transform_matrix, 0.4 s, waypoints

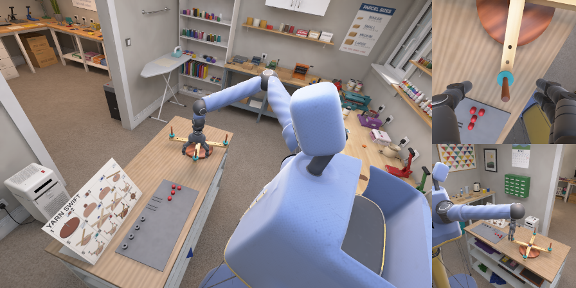R 698 -282 158, -1 2 -100, -77 -64 -1, 129, tips 0 -77 177, 15 75 178, -15 75 178. Base. Camera 89 475 1093, 40 -65 -65, -78 -61 13
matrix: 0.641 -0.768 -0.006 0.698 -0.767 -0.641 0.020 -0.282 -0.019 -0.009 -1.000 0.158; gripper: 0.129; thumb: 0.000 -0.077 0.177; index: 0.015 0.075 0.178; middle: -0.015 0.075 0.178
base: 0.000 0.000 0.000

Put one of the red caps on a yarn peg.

matrix: 0.613 -0.790 -0.006 0.692 -0.790 -0.613 0.022 -0.250 -0.021 -0.009 -1.000 0.159; gripper: 0.102; thumb: 0.000 -0.066 0.177; index: 0.015 0.055 0.178; middle: -0.015 0.057 0.178
